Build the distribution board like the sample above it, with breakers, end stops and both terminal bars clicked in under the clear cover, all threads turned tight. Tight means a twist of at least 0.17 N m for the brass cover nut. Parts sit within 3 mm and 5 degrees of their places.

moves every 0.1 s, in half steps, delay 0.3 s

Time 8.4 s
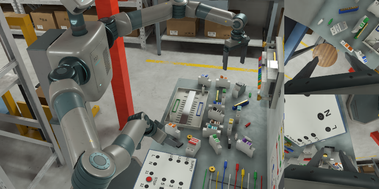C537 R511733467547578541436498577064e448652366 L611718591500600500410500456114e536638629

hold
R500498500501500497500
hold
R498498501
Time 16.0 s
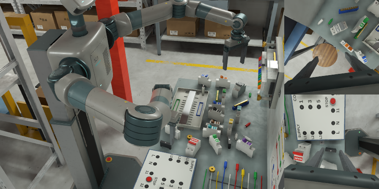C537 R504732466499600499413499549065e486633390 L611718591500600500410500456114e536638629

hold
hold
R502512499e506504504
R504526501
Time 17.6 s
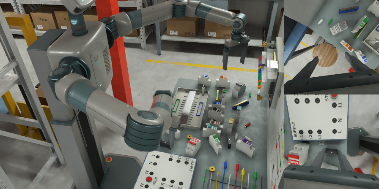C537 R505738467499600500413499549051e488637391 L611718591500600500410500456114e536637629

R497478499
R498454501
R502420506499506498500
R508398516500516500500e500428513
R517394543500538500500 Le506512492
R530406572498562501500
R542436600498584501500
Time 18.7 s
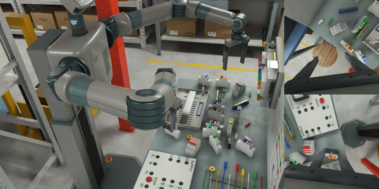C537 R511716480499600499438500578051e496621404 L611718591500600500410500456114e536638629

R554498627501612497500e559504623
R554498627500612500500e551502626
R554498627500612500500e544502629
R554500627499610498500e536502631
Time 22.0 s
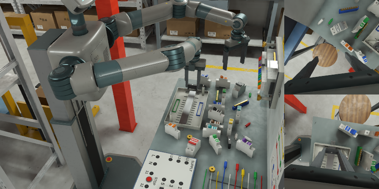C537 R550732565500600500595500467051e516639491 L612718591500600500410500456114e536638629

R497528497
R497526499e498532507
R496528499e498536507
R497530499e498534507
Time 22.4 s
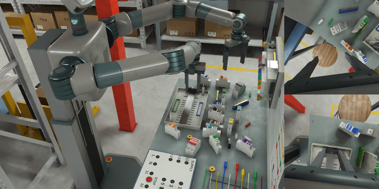C537 R550737565501600500594499467051e516642491 L612718591500600500410500456114e536638629

R497528499e499530503
R497520499e499522504
R497510499e499508503
R497504497e501504502
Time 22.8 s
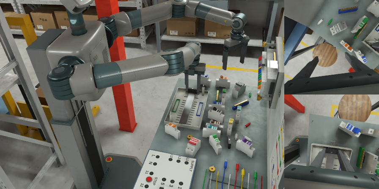C537 R550737565501600500594499467051e516643491 L611718591500600500410500456114e536638629

R495498498
hold
hold
hold
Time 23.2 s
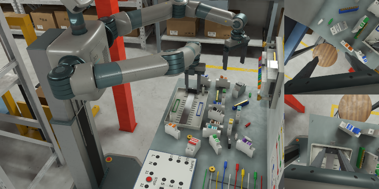C537 R550737565501600500594499467051e516643491 L612718591500600500410500456114e536638629

hold
hold
R497498499500500500513 L494498477497500499500
L493498451492500496500
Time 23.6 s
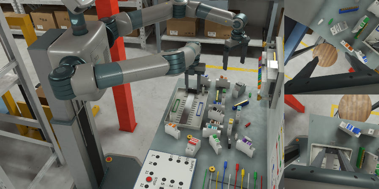C537 R550737565501600500594499467051e516643490 L612718591500600500410500456114e536638629

L489498415485500493500
R497494499 L487498386480500490500
R497478499 L484500366474500488500
R497456497 L484498355472500487500
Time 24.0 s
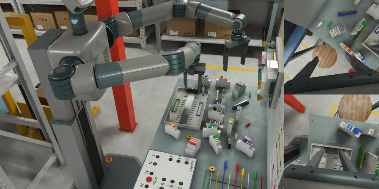C537 R550737565501600499594499467064e516643491 L611718584502600496410500456114e536638629

R496424489502498499500 L483498351472500487500
R493404475500492500500 L483500351472500487500
R489412440500480500500 L482508356472500487500
R484438408501468502500 L485520363474500486500e515528465
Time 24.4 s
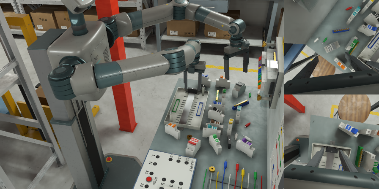C537 R550731564501600500594499467064e516639489 L609718561509598482410500456114e537641627

R481468381501458502500 L486544388480500490500
R479486370501454502497 L489562417485500493500
R477496364498452501500 L491566452490500495500
R477498364498452501500 L494556479
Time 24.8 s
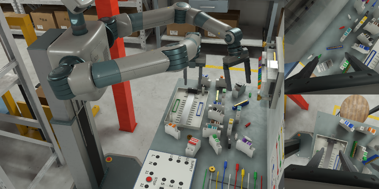C537 R548720552501600500598499482064e517630474 L607722538516593468410500456114e539645622

R477498366498452501500 L496534495
R477498366499454503500
R477498364499454503500e473498378
R477500364499452503500e466494381
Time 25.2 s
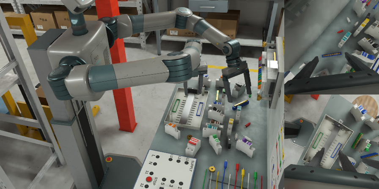C537 R545719529501600501599499511061e517627451 L606732532518592464410500456114e540651620

R477500364498452501500
R477498364498452501500
R479498365498454501500
R479498365500454500500
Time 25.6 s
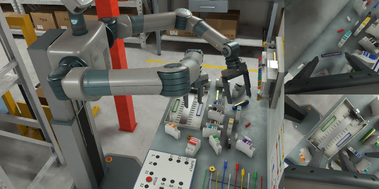C537 R542719506500600501593499538061e511626430 L606733532518591464410500456114e540652620

R477498366501452502500
R477498366500452500497e433504395
R478500368498454501500e432502405
R480502378498456501500e434502415
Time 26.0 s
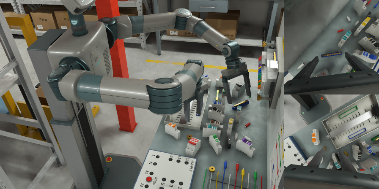C537 R539719483500600501579499562061e501627410 L606733532518591464410500456114e539652620

R482510402498466501500
R487514433498476501500
R493514462
R496508484498494501500
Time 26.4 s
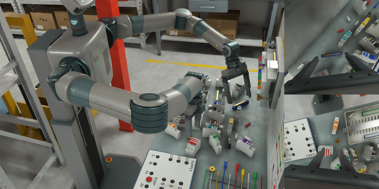C537 R536720462500600501561500580058e490627395 L606733532518591464410500456114e539652620

hold
hold
R498498501500500500500
hold
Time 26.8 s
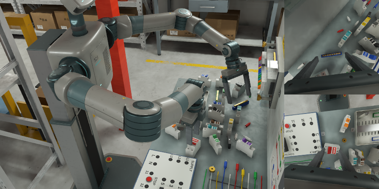C537 R535722458499600500556500583058e487628392 L606733532518591464410500456114e539652620

hold
hold
hold
R499498503 L498498501
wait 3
L498498501
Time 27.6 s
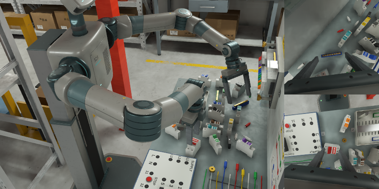C537 R535722458499600500556500583058e488628392 L606733532518591464410500456114e539652620

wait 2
L501512496
L503524490500498500500
L504534488
L505534485
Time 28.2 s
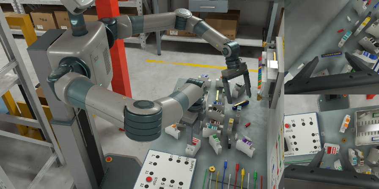C537 R535722458499600500556500583058e488628392 L606733532518591464410500456114e540652620

L503526490
hold
hold
hold
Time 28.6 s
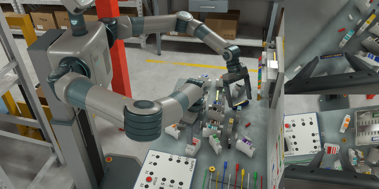C537 R535722458499600500556500583058e488628392 L608739530518592464411500455114e540656617

L496498499500500500472
hold
hold
hold
hold
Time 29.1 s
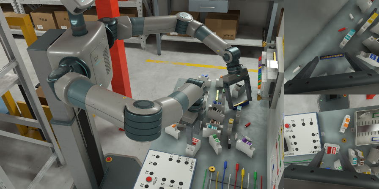C537 R535722458499600500556500583058e488628392 L608740530518591464411500455099e540656616

hold
L498478501
L497454499500502500500
L493418498500506500500
L484394497500516500500e500448511
L461390497500542500500
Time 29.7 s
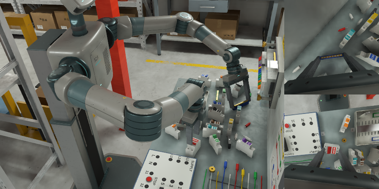C537 R535722458499600500556500583058e488628392 L608738530518592464411500455099e540655617

L439402494500570500500
L420434490500594500500
L411464489501604502500
L408484493499610503500
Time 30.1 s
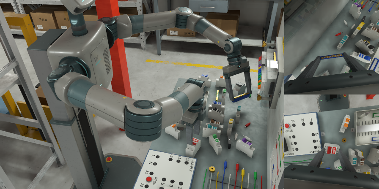C537 R535722458499600500556500583058e488628392 L604722530513592462405500468099e540647620

L404494494499610503500
L405498496499612503500
L406498498500612500500
L409498501500612500500e517502441
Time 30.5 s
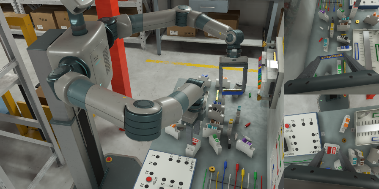C537 R535722458499600500556500583058e488628392 L590716528489592461404500528099e541648617

L410496503500610500500e518496438
L412496504501610502500e516494437
L415500505501610502500
L418514504501608502500
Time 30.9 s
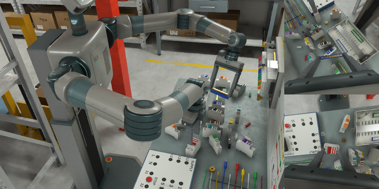C537 R535722458499600500556500583058e488628392 L574716528468591476441500580099e543648610

L425534505500602500500
L440560504500580500500
L459576504500556500500
L477574502500530500500
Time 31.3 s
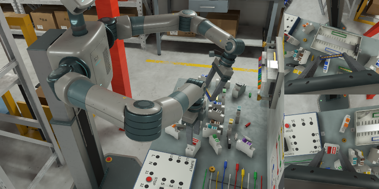C537 R535722458499600500556500583058e488628392 L561717528459591500500500600099e545649601

L488562502
L496536501500504500500
L496518501
hold
